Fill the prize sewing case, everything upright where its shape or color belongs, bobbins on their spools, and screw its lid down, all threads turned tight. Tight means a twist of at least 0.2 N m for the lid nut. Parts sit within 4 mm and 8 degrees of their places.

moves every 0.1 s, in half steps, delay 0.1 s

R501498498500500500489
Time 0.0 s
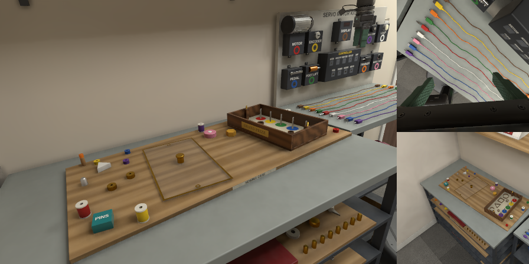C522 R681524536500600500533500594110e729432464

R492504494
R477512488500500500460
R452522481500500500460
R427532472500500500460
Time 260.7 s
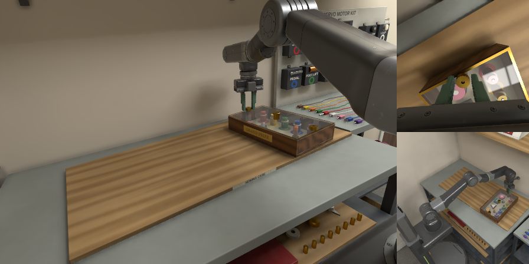C522 R544575490500600499597500523031e549495400

R501498498501396498500
R501498498501396498500
R500498497500396500500
R500496497500396500500
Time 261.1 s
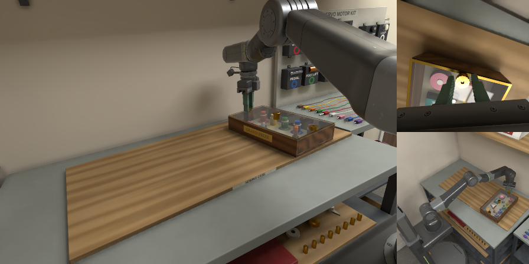C522 R544575490500600500553500585031e549494399

R500498497500396500500
R500498497500396500500
R500498497500396500500
R500498497502396501500
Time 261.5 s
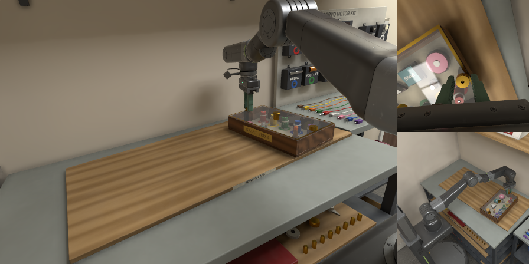C522 R544574490500600500477500597031e549495400

R500498497502396501500
R500498497500396500500
R500498497500404500500
R500498497500440500500
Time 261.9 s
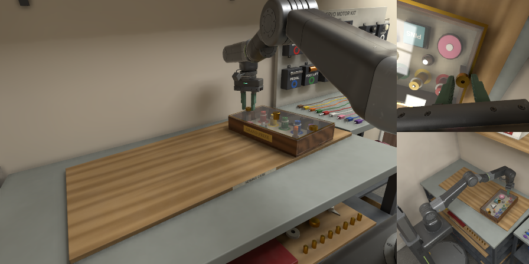C522 R544574490500600500415500553031e549495399

R501496496500478500500
R500498497
R500498497502500501487
hold
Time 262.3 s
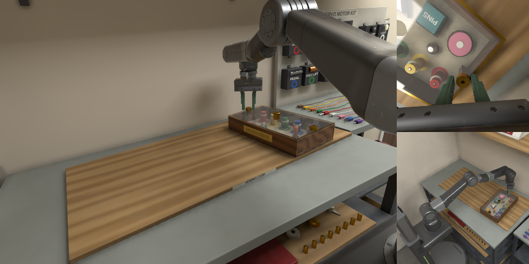C522 R544574490500600499404500528031e549495399

hold
hold
hold
R500498497500500500493
R500498497500500500504
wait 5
R500498497500544500500
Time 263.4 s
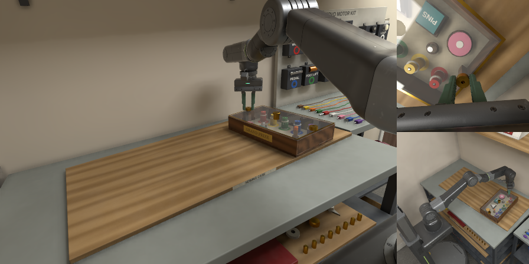C522 R544574490500600500404500528024e549494399

R500498497500588500500
R500498497498604499500
R500498497498604499500
R500498497500604500500
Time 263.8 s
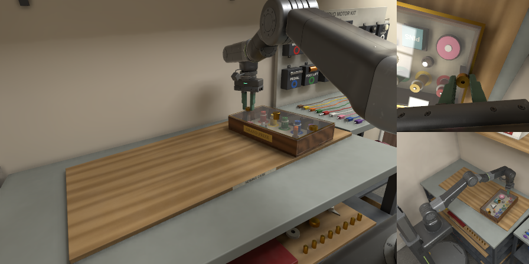C522 R544574490500600500431500572024e549494399

R500498497500604500500
R500498497500604500500
R500498497500604500500
R500498497498604499500
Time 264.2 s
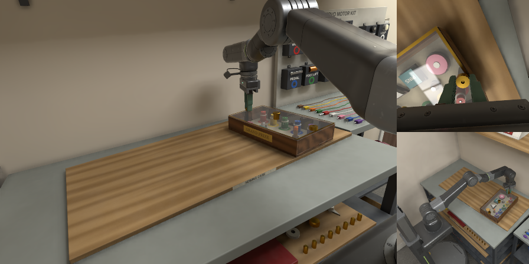C522 R544575490500600500502500600024e549494399

R500498497498604499500
R500498497500604500500
R500498497500604500500
R500498497500604500500
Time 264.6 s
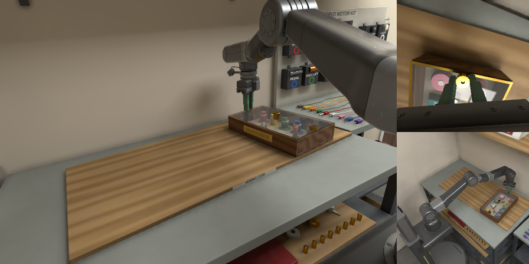C522 R544575490500600500572500570024e549494399

R500498497500604500500
R500498497500604500500
R500498497500604500500
R500498497500604500500
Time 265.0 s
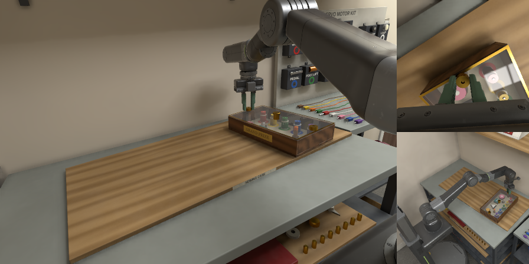C522 R544575490500600500600500499024e549494399

R500498497500604500500
R500498497500604500500
R500498497500604500500
R500498497500604500500
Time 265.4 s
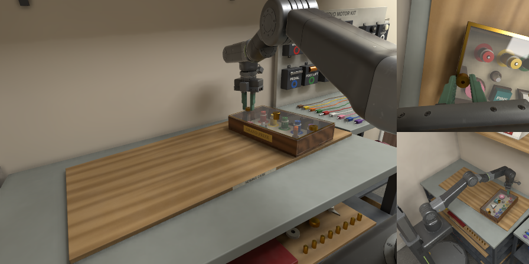C522 R544575490500600500570500428024e549494399

R500498497500604500500
R500498497500604500500
R500498497500604500500
R500498497500604500500
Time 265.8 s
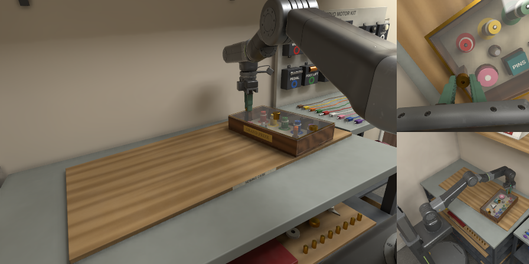C522 R544575490500600500499500400024e549494399

R500498497500606500500
R500498497500606500500
R500498497499596502510
R500498497499560502507
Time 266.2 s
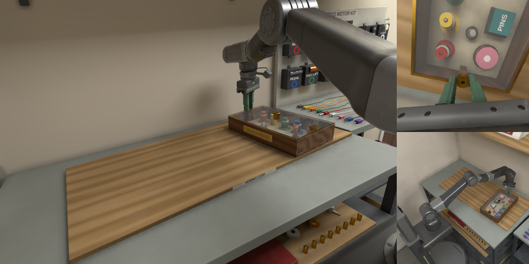C522 R544575490500600500428500431024e549494399

R500498497500522500500
hold
hold
hold
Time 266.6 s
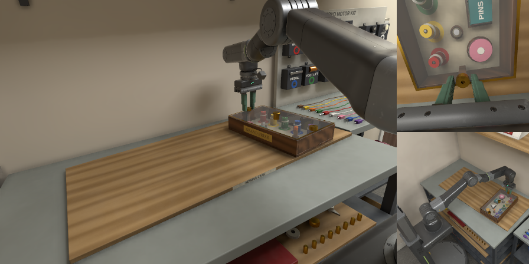C522 R544575490500600500412500452031e549494399

R500498497500492500500
R500498497500456500500
R500498497500418500500
R500498497500400500500
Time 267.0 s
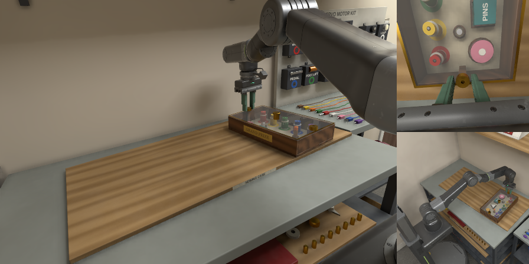C522 R544575490500600500420500440031e549494399

R501498498500396500500
R501498498500396500500
R500498497500396500500
R500498497500396500500
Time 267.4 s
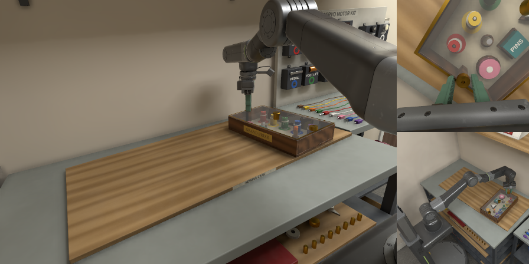C522 R545575490500600500483500401031e549495400

R500498497502396501500
R500498497502396501500
R501496496500396500500
R500498497500396500500
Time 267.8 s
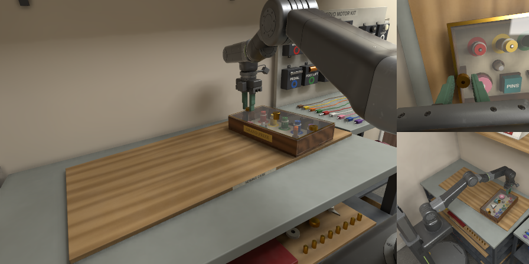C522 R544575490500600500558500419031e549494399

R500498497500396500500
R500498497500396500500
R500498497500396500500
R500498497500396500500
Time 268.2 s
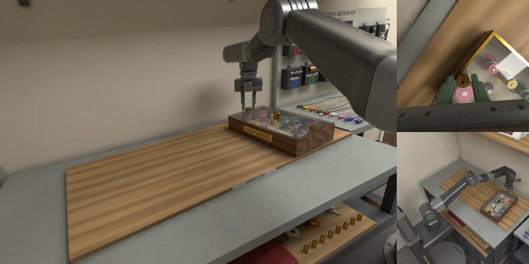C522 R544575490500600500599500484031e549494399

R500498497500396500500
R500498497502396501500
R500498497502396501500
R500496497501396498500
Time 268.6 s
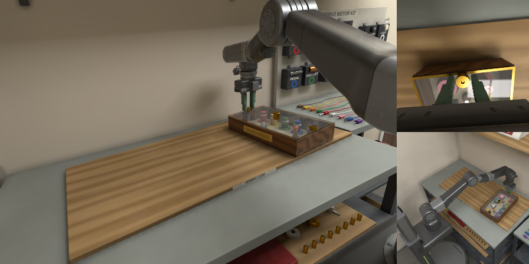C522 R544575490500600500581501558031e549495399

R500498497501396498500
R500498497500396500500
R501498498500396500500
R500498497500396500500
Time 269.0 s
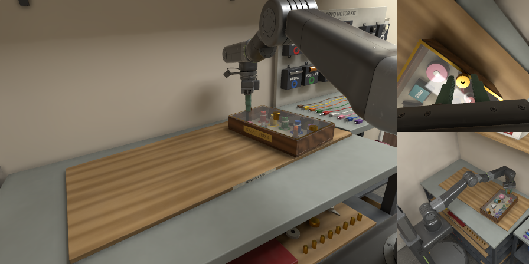C522 R544575490500600500516500599031e549494399

R500498497500396500500
R500498497502396501500
R500498497502396501500
R500496497500396500500
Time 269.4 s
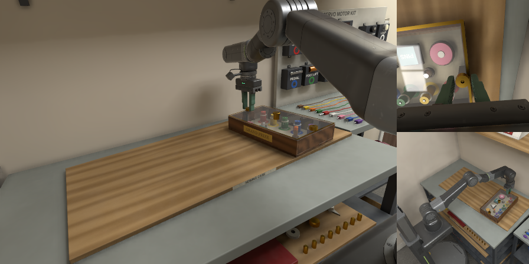C522 R544575490500600500442500581031e549494399

R500498497500402500500
R500498497500440500500
R501498496500480500500
R500498497
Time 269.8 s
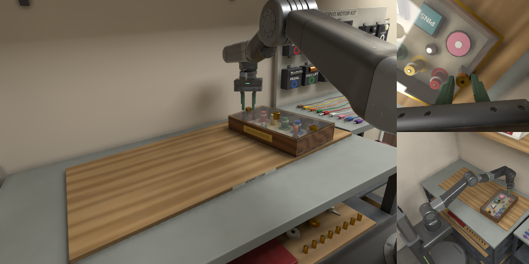C522 R544574490500600500405500530031e549495399

R500498497500500500487
hold
hold
hold
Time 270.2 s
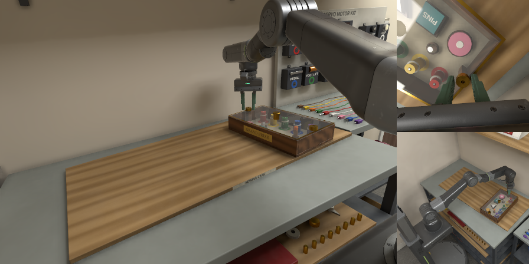C522 R544574490500600499404500528031e549495400

hold
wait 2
R500498497502500501493
R500498497502500501504
hold
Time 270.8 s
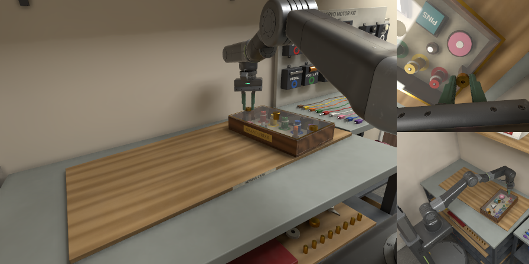C522 R544574490500600500404500528024e549494399

R500498497500500500500
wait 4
R500498497500544500500
R500498497500588500500
R500498497500602500500
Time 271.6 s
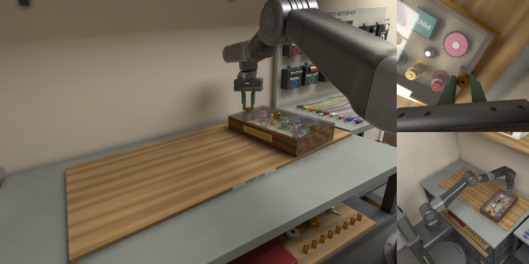C522 R544574490500600500413500549024e549494399

R500498497500602500500
R500498497500604500500
R500498497500604500500
R500498497500604500500
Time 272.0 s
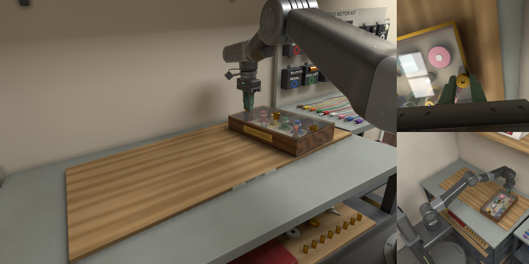C522 R544574490500600500472500596024e549494399

R500498497500604500500
R500498497500604500500
R500498497500604500500
R500498497500604500500
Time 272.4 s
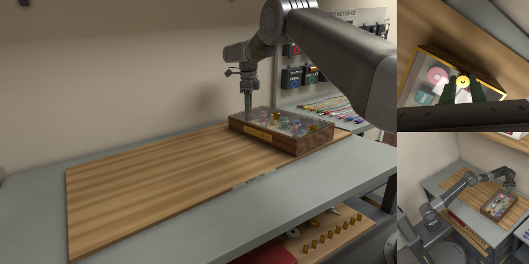C522 R544575490500600500548500588024e549494399

R500498497500604500500
R500498497500604500500
R500498497499604502500
R500498497499604502500
